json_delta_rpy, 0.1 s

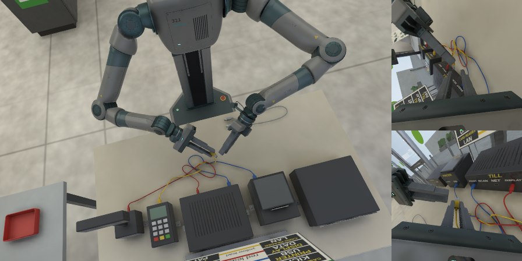R 602 -48 972, 53 71 -46, 39 -69 -61, 14. L 616 10 989, 40 -64 -66, -34 56 -75, 26. Base. Camera 952 -88 2010, -42 0 -91, 22 97 -10

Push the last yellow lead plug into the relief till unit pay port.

{"right": {"position": {"x": 9.3, "y": -26.2, "z": -4.1}, "rotation": {"roll": -4.6, "pitch": -1.2, "yaw": -4.1}, "grip": 0.00}, "left": {"position": {"x": -7.2, "y": 19.9, "z": 2.8}, "rotation": {"roll": 5.7, "pitch": 1.6, "yaw": 0.6}}}
